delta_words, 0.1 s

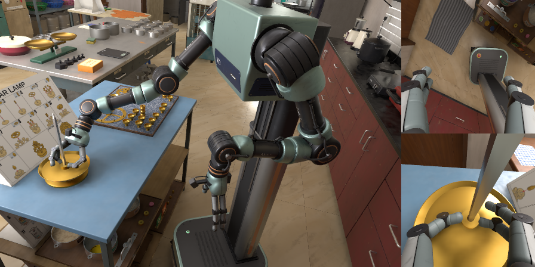R -436 700 762, -25 65 -72, -97 -12 23, 31, tips 0 -17 130, 12 38 146, -12 23 131. L 102 651 575, 0 100 0, -26 0 97, 126, tips 0 75 145, 12 -74 147, -12 -74 147. Base. Camera 1526, 6 55 83, 99 -10 0

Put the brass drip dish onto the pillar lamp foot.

R up 1 away 1 tipaway 0 close 2t500500500i500499499m500499500 L right 0 tipaway 0 B500500500
